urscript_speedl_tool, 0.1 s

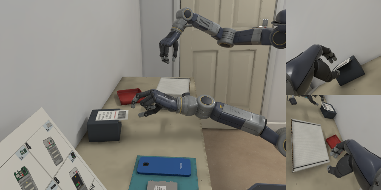R 124 327 1285, 0 100 0, -78 0 -63, 30, tips 15 24 124, 24 69 125, 6 69 125, -10 40 66, -22 39 59. L -33 398 866, -86 50 -1, 50 86 0, 30, tips 15 -24 124, 24 -69 125, 6 -69 125, -10 -40 66, -22 -39 59. Base. Camera 1343, -1 37 93, 100 4 0

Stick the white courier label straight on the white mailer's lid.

speedl(in_tool([0.000, 0.000, 0.000, 0.00, 0.00, 0.00]), a=5) # right
rq_move(174) # right
set_thumb([0.000, 0.000, 0.000]) # right
set_index([0.000, 0.000, 0.000]) # right
set_middle([0.000, 0.000, 0.000]) # right
set_ring([0.000, 0.000, 0.000]) # right
set_little([0.000, 0.000, 0.000]) # right
speedl(in_tool([-0.001, -0.008, 0.071, 0.00, 0.00, 0.00]), a=5) # left
rq_move(174) # left
set_thumb([0.000, 0.000, 0.000]) # left
set_index([0.000, 0.000, 0.000]) # left
set_middle([0.000, 0.000, 0.000]) # left
set_ring([0.000, 0.000, 0.000]) # left
set_little([0.000, 0.000, 0.000]) # left
set_base([0.000, 0.000, 0.00])
